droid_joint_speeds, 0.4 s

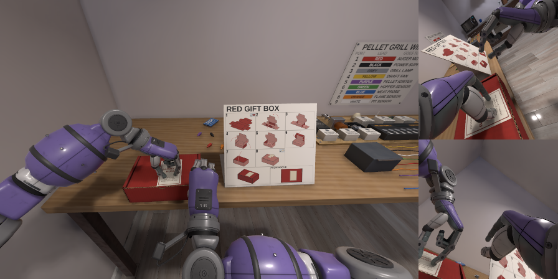R joints 74 17 -89 118 -60 -90 87, 488 68 162, 92 14 -37, 38 -4 92, 7, tips 15 31 125, 15 62 126, 6 44 74, -10 40 66. L joints 79 47 -41 94 89 -78 -40, 529 175 90, 0 -3 -100, -30 96 -3, 10, tips 17 -29 124, 16 -65 125, 6 -44 74, -10 -40 66. Torso joints 394. Base. Head 6 34. Camera 185 9 471, 82 8 -56, 10 -100 0

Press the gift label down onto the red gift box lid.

[0.00, 0.00, 0.00, 0.00, 0.00, 0.00, 0.00, 0.93, 0.000, 0.000, 0.000, 0.000, 0.000, 0.000, 0.000, 0.000, 0.000, 0.000, 0.000, 0.000, 0.05, -0.06, 0.00, -0.14, 0.01, -0.03, -0.10, 0.87, -0.003, 0.001, -0.001, 0.000, 0.000, 0.000, 0.000, 0.000, 0.000, 0.000, 0.000, 0.000, 0.000, 0.000, 0.000, 0.000, 0.00, 0.00]
